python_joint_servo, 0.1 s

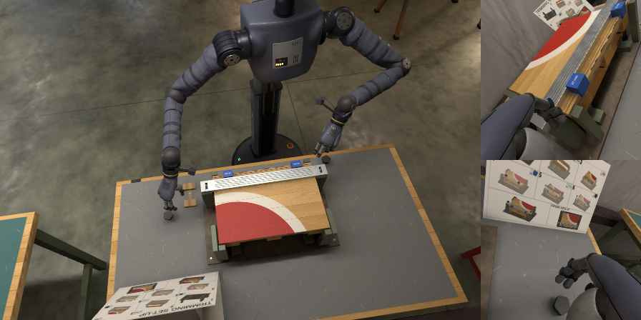R joints -16 47 19 93 34 -58 38, 430 -578 154, 5 12 -99, 74 -67 -4, 54, tips 15 12 124, 24 81 126, 6 81 125, -10 40 66, -21 39 60. L joints 43 51 -73 127 39 -54 34, 397 79 217, -4 -9 -100, -71 70 -3, 53, tips 15 -13 124, 24 -81 125, 6 -81 125, -10 -40 66, -21 -39 60. Torso joints 853. Base. Camera 1003 -405 1339, -50 10 -86, 27 96 -5
right.servo_j([-0.271, 0.822, 0.336, 1.629, 0.601, -1.021, 0.666])
right.gripper.move(0.054)
right.move_thumb(0.015, 0.012, 0.124)
right.move_index(0.024, 0.081, 0.126)
right.move_middle(0.006, 0.081, 0.125)
right.move_ring(-0.010, 0.040, 0.066)
right.move_little(-0.021, 0.039, 0.060)
left.servo_j([0.753, 0.885, -1.267, 2.219, 0.688, -0.951, 0.587])
left.gripper.move(0.053)
left.move_thumb(0.015, -0.013, 0.124)
left.move_index(0.024, -0.081, 0.125)
left.move_middle(0.006, -0.081, 0.125)
left.move_ring(-0.010, -0.040, 0.066)
left.move_little(-0.021, -0.039, 0.060)
torso.move(0.853)
base.move(0.000, 0.000, 0.000)

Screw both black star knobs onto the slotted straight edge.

right.servo_j([-0.141, 0.760, 0.258, 1.464, 0.380, -1.029, 0.804])
right.move_index(0.024, 0.082, 0.126)
right.move_ring(-0.011, 0.040, 0.066)
left.servo_j([0.705, 0.975, -1.332, 2.154, 0.723, -0.774, 0.384])
